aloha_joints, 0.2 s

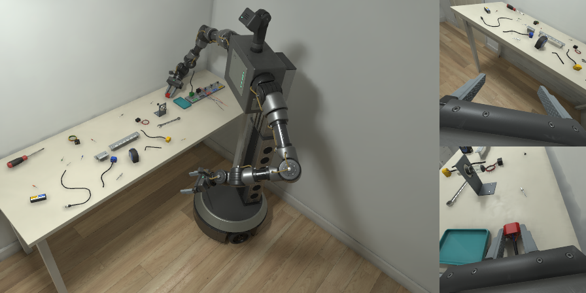R joints 22 75 -87 76 16 31 -122, 385 -537 24, 57 52 -64, 67 -74 0, 31. L joints -9 63 -21 109 -17 -6 -127, 467 370 122, 68 -47 -55, -55 -83 3, 110. Torso joints 860. Base. Camera 790 1438 1404, -29 -68 -67, -95 29 12
[-0.160, 1.096, -0.364, 1.907, -0.300, -0.097, -2.216, 1.00, 0.383, 1.309, -1.518, 1.326, 0.280, 0.533, -2.121, 0.28, 0.860, 0.000, 0.000, 0.000]

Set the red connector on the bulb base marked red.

[-0.162, 1.096, -0.364, 1.907, -0.299, -0.096, -2.216, 1.00, 0.410, 1.390, -1.511, 1.433, 0.241, 0.503, -2.122, 0.01, 0.860, 0.000, 0.000, 0.000]
